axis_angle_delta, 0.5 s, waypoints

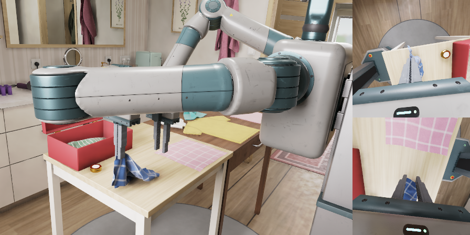R 508 68 92, 0 0 -100, -100 0 0, 30. L 509 283 136, 1 0 -100, 100 -1 1, 2. Base. Camera -111 859 534, 55 -78 -30, -80 -59 7

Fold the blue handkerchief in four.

right position: 0.0 0.0 0.0; rotation: 0.26 0.04 0.96 0.2
left position: 0.0 0.0 0.0; gripper: 0.4
base: 0.0 0.0 0.0
